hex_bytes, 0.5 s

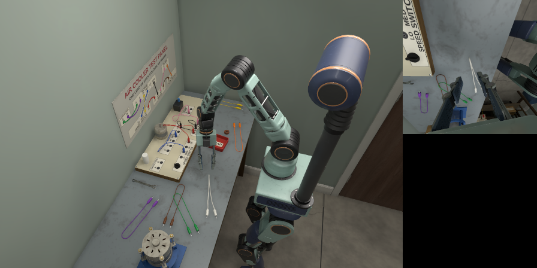R 6 1119 863, 1 94 -35, 100 -1 1, 44. Base. Camera 1245, -1 72 69, 100 2 0

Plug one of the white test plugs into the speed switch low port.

32A858B0895C4B3A6FAE4800800800
